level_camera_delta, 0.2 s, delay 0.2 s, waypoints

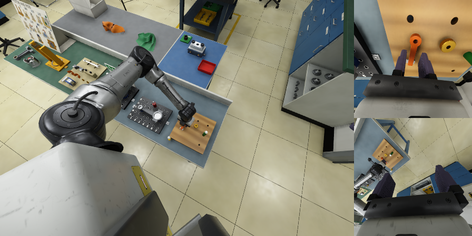R 411 229 35, 0 100 0, 54 0 -84, 94. L 55 754 258, 0 100 0, 81 0 -59, 30. Base. Head 57 69. Camera 794, 0 93 36, 100 0 0

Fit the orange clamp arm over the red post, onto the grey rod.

R500499500 L500524502 B500500500 E499500
